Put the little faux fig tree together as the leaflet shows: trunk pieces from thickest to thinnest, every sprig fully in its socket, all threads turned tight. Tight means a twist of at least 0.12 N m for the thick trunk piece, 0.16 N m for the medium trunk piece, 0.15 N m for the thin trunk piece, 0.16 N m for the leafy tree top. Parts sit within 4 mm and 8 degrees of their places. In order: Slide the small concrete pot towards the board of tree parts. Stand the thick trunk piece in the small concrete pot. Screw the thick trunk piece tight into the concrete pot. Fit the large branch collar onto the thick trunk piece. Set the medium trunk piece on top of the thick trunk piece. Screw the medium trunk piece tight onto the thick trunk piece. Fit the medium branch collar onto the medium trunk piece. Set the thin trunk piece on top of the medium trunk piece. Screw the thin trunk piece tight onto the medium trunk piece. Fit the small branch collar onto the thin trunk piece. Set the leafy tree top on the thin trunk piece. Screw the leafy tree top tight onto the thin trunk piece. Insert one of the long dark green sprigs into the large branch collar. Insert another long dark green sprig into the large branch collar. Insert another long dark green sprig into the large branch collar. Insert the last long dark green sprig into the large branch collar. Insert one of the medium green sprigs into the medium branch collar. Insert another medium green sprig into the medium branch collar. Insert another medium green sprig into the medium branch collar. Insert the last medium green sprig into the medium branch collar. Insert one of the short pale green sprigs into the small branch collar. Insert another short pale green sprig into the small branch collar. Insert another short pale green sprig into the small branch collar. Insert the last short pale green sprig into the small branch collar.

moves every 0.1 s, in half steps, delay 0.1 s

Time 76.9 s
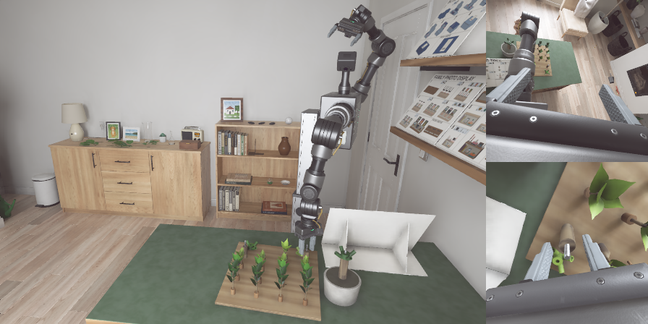C517 R575689538500600500414500449048e583556532 L619465640440559446421465550110e701465708

R500532500
R500514500
hold
hold
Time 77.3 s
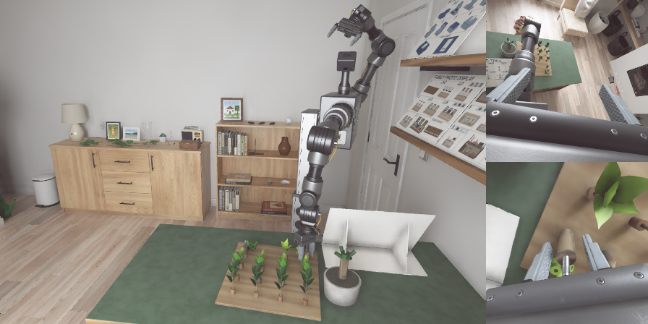C517 R575695538500600500414500449048e580563534 L619465640440559446421465550110e701465708

R500500500500500500460
R500500500500500500460
R500500500500500500460
R500500500500500500468
